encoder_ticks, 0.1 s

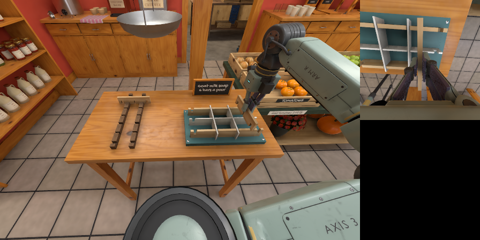R joints 85 106 -75 98 -71 102 12, 631 -269 130, 0 1 -100, 9 -100 -1, 9. Torso joints 618. Base. Head 0 48. Camera 235 0 496, 67 0 -74, 0 -100 0
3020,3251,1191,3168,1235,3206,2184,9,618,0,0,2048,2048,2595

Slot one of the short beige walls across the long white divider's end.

3024,3262,1156,3104,1222,3185,2142,0,618,0,0,2048,2049,2594
